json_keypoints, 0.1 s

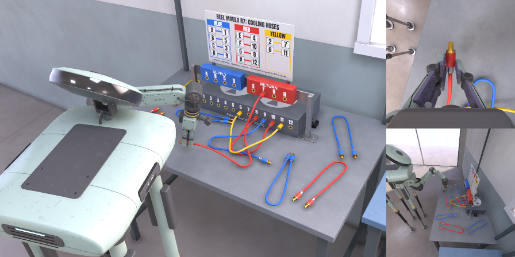R 605 -30 92, -2 20 -98, 100 9 -1, 16. Base. Camera -675 -620 1210, 73 32 -60, 32 -94 -11
{"arm": {"points": [608.1, -54.6, 210.0, 587.2, -32.1, 92.6, 623.4, -28.9, 92.4]}, "base": [0.0, 0.0, 0.000]}

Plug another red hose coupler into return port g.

{"arm": {"points": [607.9, -65.2, 228.0, 598.1, -40.6, 110.5, 618.1, -41.2, 110.4]}, "base": [0.2, -0.1, 0.000]}
